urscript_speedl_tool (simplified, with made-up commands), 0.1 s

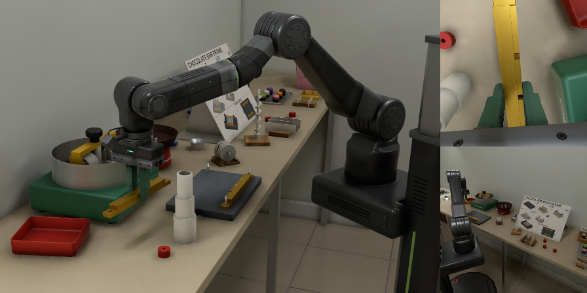R -174 539 1247, 0 100 0, -87 0 49, 20. Base. Camera 639, 0 32 95, 100 -1 0

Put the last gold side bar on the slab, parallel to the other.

speedl(in_tool([-0.130, -0.028, -0.026, 0.02, 0.04, 1.58]), a=5)
rq_move(255)
set_base([0.000, 0.000, 0.00])
